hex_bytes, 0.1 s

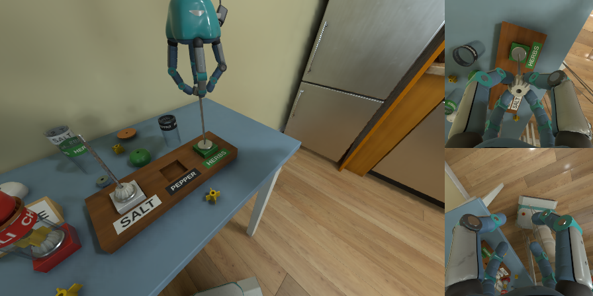R 355 4 222, 0 100 -1, -40 -1 -91, 49, tips 0 -31 123, 32 0 123, 0 31 123, -32 0 123. L -45 108 299, 0 100 0, 96 0 27, 25, tips 0 19 122, 19 0 122, 0 -19 122, -20 0 122. Base. Head -13 42. Camera 1128, 0 67 74, 100 0 0

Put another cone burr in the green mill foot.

8008008008008008009AF8008008008008008008008008008008008007FF7FF838800800800EC8800800800800800800800800800800800800800800800800800
